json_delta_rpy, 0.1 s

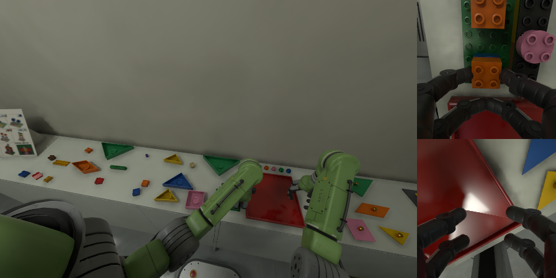R 438 -328 114, 0 0 -100, -53 -85 0, 44, tips 18 -30 146, 18 30 146, -18 29 146, -18 -29 146. L 411 -76 48, 1 0 -100, 100 2 1, 25, tips 18 20 146, 18 -21 146, -18 -5 141, -18 5 141. Base. Camera 112 14 723, 71 13 -70, 18 -98 0

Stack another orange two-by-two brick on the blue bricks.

{"left": {"position": {"x": 0.4, "y": -0.1, "z": -2.0}, "grip": 0.08}}
